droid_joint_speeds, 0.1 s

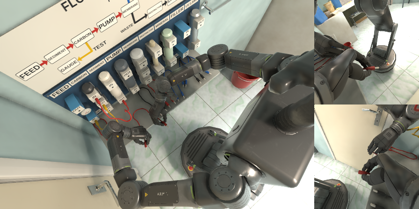R joints 60 12 -81 76 -79 56 157, 363 120 58, -44 12 -89, 17 98 5, 6, tips 16 35 124, 24 57 125, 6 56 125, -10 43 56, -22 42 51. L joints 58 44 -73 72 -73 97 88, 378 268 40, -26 14 -96, 54 84 -2, 7, tips 14 -35 125, 24 -57 126, 6 -57 125, -10 -42 56, -22 -42 51. Torso joints 378. Base. Camera 151 279 972, 31 -23 -92, -79 -61 -11

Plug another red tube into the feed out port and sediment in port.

[0.05, -0.08, 0.10, 0.18, -0.02, 0.00, -0.64, 1.00, 0.000, 0.000, 0.000, 0.000, 0.000, 0.000, 0.000, 0.000, 0.000, 0.000, 0.000, 0.000, 0.000, 0.000, 0.000, -0.10, 0.87, 0.32, 1.16, 0.03, -0.33, -0.67, 1.00, 0.000, -0.016, -0.010, 0.000, 0.000, 0.000, 0.000, 0.000, 0.000, 0.000, 0.000, 0.000, 0.000, 0.000, 0.000, 0.000, 0.000, 0.000, 0.00]
